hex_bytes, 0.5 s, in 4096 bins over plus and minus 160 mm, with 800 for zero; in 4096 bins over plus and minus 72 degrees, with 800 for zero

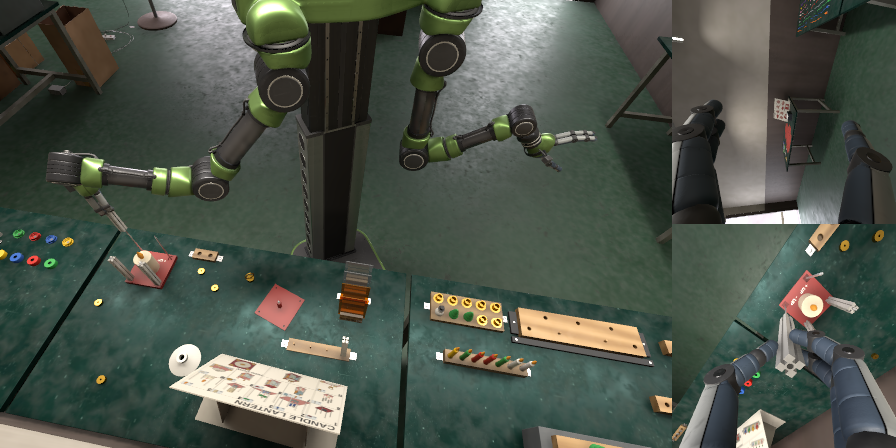R -702 868 675, 1 100 1, 58 0 -82, 12, tips 0 -14 145, 12 14 146, -12 15 146. L 801 765 848, 98 14 -13, -14 99 2, 126, tips 0 75 145, 12 -74 147, -12 -74 147. Base. Camera 1176, 2 81 58, 100 -3 0

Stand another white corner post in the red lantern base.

8037F789D7F7804807FFF8007E780E80081780080080D807800800800800800800000800800800800800800800800800800800800
